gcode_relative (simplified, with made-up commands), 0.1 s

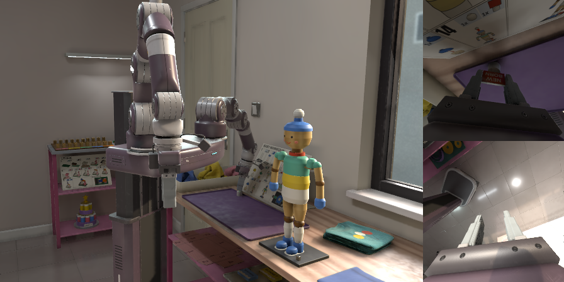R 304 -392 328, 0 0 -100, 68 -73 0, 45. L -61 687 52, -20 -10 -98, 46 -89 0, 47. Base. Camera 856 -1091 606, -52 84 -15, 85 53 1

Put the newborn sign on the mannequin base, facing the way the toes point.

T2 G91 G1 X0.2 Y0.9 Z10.6 A0.0 B0.0 C0.0 S37.5
